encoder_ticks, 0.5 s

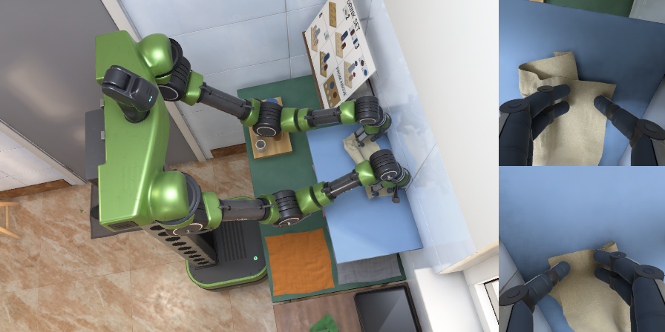R joints -6 40 78 -8 -88 -167, 706 -166 374, -16 3 -99, -97 16 17, 28, tips 0 -23 145, 12 22 147, -12 22 147. L joints -18 45 69 -11 -86 -159, 706 34 372, -18 -2 -98, 98 9 -18, 29, tips 0 23 145, 12 -22 147, -12 -22 146. Torso joints 758. Base. Camera 350 -612 1825, -6 40 -91, 98 -16 -13
1981,2509,2933,1962,1041,150,28,0,-23,145,12,22,147,-12,22,147,1847,2560,2835,1924,1069,236,29,0,23,145,12,-22,147,-12,-22,146,758,0,0,2048

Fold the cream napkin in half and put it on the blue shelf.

1980,2469,2991,1955,1097,131,30,0,-24,145,12,23,147,-12,23,147,1837,2520,2899,1905,1103,223,33,0,25,145,12,-24,147,-12,-24,146,758,0,0,2048
